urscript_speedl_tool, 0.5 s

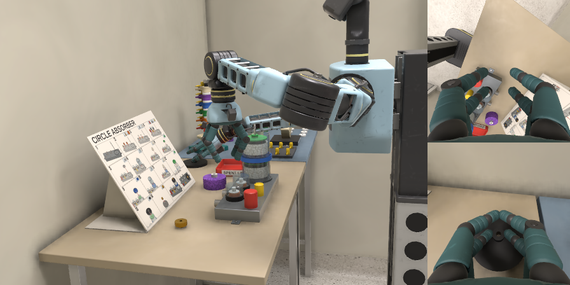R -111 466 1754, -85 52 11, 13 0 99, 0, tips 19 -5 131, 19 8 131, -19 16 131, -19 -18 131. L 15 287 1070, 0 100 0, -98 0 -20, 33, tips 19 25 131, 19 -24 131, -19 -25 131, -19 25 131. Base. Camera 506, -1 23 97, 100 5 0

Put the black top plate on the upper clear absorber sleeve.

speedl(in_tool([0.030, 0.001, -0.018, 0.00, 0.00, 0.00]), a=5) # right
rq_move(255) # right
set_thumb([0.000, 0.000, 0.000]) # right
set_index([0.000, 0.000, 0.000]) # right
set_middle([0.000, 0.000, 0.000]) # right
set_ring([0.000, 0.000, 0.000]) # right
speedl(in_tool([0.000, 0.000, 0.000, 0.00, 0.00, 0.00]), a=5) # left
rq_move(179) # left
set_thumb([0.000, 0.000, 0.000]) # left
set_index([0.000, 0.000, 0.000]) # left
set_middle([0.000, 0.000, 0.000]) # left
set_ring([0.000, 0.000, 0.000]) # left
set_base([0.000, 0.000, 0.000])
